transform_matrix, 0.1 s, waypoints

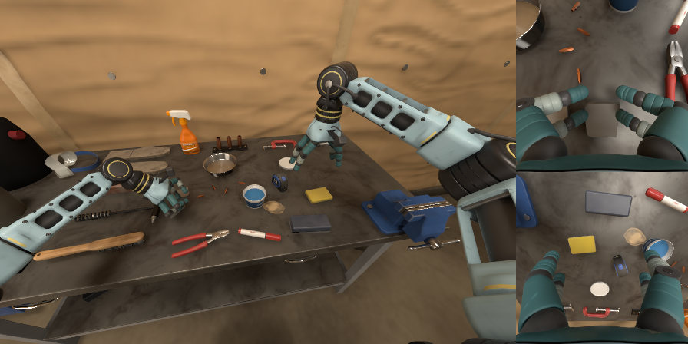R 522 -251 202, 0 0 -100, 0 100 0, 112, tips 19 -66 131, 19 66 131, -19 66 131, -19 -66 131. L 568 173 45, 12 -61 -78, -98 -19 0, 30, tips 19 23 109, 19 -23 109, -19 -26 110, -19 26 110. Camera 138 -13 514, 75 -12 -65, -16 -99 0
right matrix: -1.000 -0.001 -0.002 0.522 -0.001 1.000 0.000 -0.251 0.002 0.000 -1.000 0.202; gripper: 0.112; thumb: 0.019 -0.066 0.131; index: 0.019 0.066 0.131; middle: -0.019 0.066 0.131; ring: -0.019 -0.066 0.131
left matrix: 0.145 -0.983 0.116 0.568 -0.769 -0.186 -0.612 0.173 0.623 0.000 -0.782 0.045; gripper: 0.030; thumb: 0.019 0.023 0.109; index: 0.019 -0.023 0.109; middle: -0.019 -0.026 0.110; ring: -0.019 0.026 0.110

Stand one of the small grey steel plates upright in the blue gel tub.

right matrix: -1.000 0.000 -0.002 0.523 0.000 1.000 -0.002 -0.251 0.002 -0.002 -1.000 0.202
left matrix: 0.110 -0.984 0.140 0.565 -0.612 -0.178 -0.771 0.182 0.783 -0.001 -0.621 0.076; thumb: 0.019 0.024 0.109; middle: -0.019 -0.011 0.102; ring: -0.019 0.011 0.102
